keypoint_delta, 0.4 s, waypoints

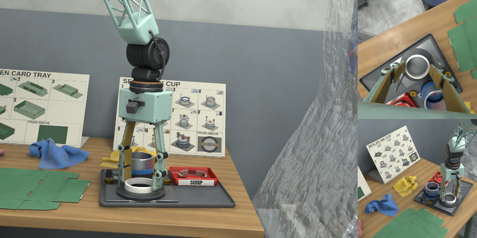R -75 394 1205, 0 100 -1, -86 1 52, 88. Camera 451, 1 18 98, 100 -7 0

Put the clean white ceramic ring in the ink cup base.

R501513498491501509505499499
